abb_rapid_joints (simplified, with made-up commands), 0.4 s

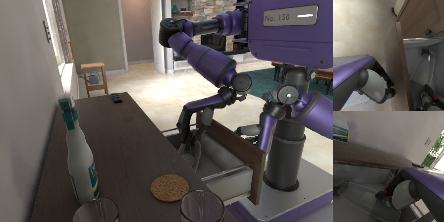R joints 94 3 -122 118 -138 107 -14, 617 -27 709, 35 8 -93, 76 -61 23, 8, tips 27 66 218, 37 104 221, 7 97 220, -22 97 214, -48 104 191. L joints -7 13 -44 139 -13 -93 158, 460 52 661, 59 -65 -48, 0 -59 81, 10, tips 26 -56 217, 27 -105 219, 12 -79 109, -18 -75 98, -39 -73 89. Torso joints 365. Camera 1015 727 1192, -33 -87 -37, -93 37 -5
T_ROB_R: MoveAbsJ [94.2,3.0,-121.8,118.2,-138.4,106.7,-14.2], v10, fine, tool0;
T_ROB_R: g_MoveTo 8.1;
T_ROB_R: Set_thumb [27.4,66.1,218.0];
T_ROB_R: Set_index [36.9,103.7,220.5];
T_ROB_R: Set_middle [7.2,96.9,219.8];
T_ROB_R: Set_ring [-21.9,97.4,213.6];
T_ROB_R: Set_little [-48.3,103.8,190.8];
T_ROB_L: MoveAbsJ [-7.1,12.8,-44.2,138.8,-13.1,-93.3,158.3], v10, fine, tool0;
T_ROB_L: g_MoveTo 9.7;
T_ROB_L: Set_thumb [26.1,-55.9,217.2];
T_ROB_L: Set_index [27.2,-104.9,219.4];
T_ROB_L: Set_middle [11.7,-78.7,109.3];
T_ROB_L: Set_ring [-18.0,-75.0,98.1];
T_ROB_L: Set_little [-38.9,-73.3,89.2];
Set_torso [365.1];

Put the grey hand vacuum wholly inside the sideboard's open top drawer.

T_ROB_R: MoveAbsJ [93.8,2.6,-122.4,118.1,-139.3,107.3,-13.2], v10, fine, tool0;
T_ROB_R: g_MoveTo 23.3;
T_ROB_R: Set_thumb [26.6,55.0,218.5];
T_ROB_R: Set_index [37.0,111.3,219.7];
T_ROB_R: Set_middle [7.2,107.6,220.3];
T_ROB_R: Set_ring [-20.9,104.6,212.7];
T_ROB_R: Set_little [-47.4,109.9,190.8];
T_ROB_L: MoveAbsJ [-7.2,12.8,-44.2,138.9,-13.1,-93.1,158.4], v10, fine, tool0;
T_ROB_L: g_MoveTo 0.0;
T_ROB_L: Set_thumb [30.3,-87.9,206.6];
T_ROB_L: Set_index [32.7,-72.8,207.4];
T_ROB_L: Set_middle [11.6,-78.7,109.2];
T_ROB_L: Set_ring [-18.4,-75.1,97.5];
T_ROB_L: Set_little [-38.1,-73.2,89.2];
